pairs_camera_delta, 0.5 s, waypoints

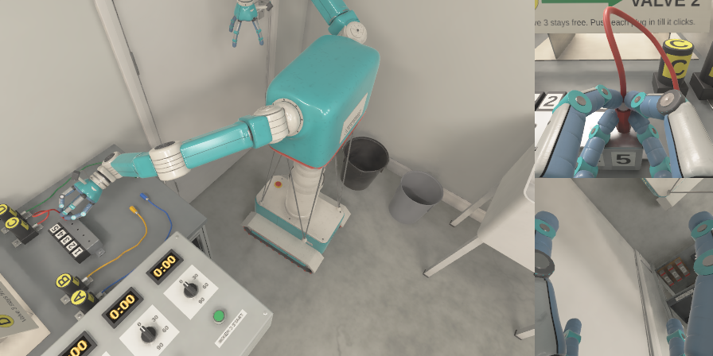R -82 -550 1253, -4 58 81, -56 66 -50, 126, tips 0 -73 123, 72 0 123, 0 72 123, -72 0 123. L -630 108 1006, -62 71 -34, -60 -70 -38, 11, tips 0 10 122, 11 0 122, 0 -15 123, -14 0 122. Base. Camera 982, 4 -58 -82

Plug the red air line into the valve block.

R: position x=-1 y=+0 z=+0 | L: position x=+0 y=-1 z=-2 rotation rx=+0.9 ry=+0.5 rz=-0.4 grip=-11 thumb thumb_x=+0 thumb_y=-20 thumb_z=-13 index index_x=-28 index_y=+0 index_z=-21 middle middle_x=+0 middle_y=+30 middle_z=-21 ring ring_x=+30 ring_y=+0 ring_z=-21 | base forward=+0 left=+0 turn_left=+0.0
